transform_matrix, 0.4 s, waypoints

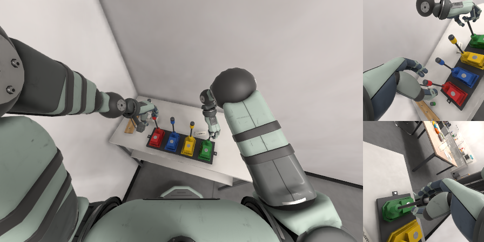R 434 -164 985, -1 1 -100, -94 -35 0, 29, tips 13 19 104, 20 60 106, 6 60 105, -8 34 55. L 420 130 1131, 0 1 -100, -86 51 1, 41, tips 13 -12 104, 20 -66 105, 6 -66 105, -9 -34 55. Base. Head 0 56. Camera 126 -1 1556, 56 0 -83, 0 -100 0
right matrix: 0.346 -0.938 -0.005 0.434 -0.938 -0.346 0.006 -0.164 -0.007 0.003 -1.000 0.985; gripper: 0.029; thumb: 0.013 0.019 0.104; index: 0.020 0.060 0.106; middle: 0.006 0.060 0.105; ring: -0.008 0.034 0.055
left matrix: -0.507 -0.862 -0.002 0.420 -0.862 0.507 0.013 0.130 -0.010 0.009 -1.000 1.131; gripper: 0.041; thumb: 0.013 -0.012 0.104; index: 0.020 -0.066 0.105; middle: 0.006 -0.066 0.105; ring: -0.009 -0.034 0.055
base: 0.000 0.000 0.000
head: -0.002 0.977

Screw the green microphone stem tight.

right matrix: 0.344 -0.939 -0.004 0.434 -0.939 -0.344 0.005 -0.163 -0.006 0.002 -1.000 0.985; gripper: 0.014; thumb: 0.013 0.026 0.104; index: 0.020 0.050 0.106; middle: 0.006 0.051 0.105
left matrix: -0.507 -0.862 -0.002 0.420 -0.862 0.507 0.014 0.131 -0.011 0.009 -1.000 1.131; thumb: 0.014 -0.012 0.104; index: 0.020 -0.065 0.105
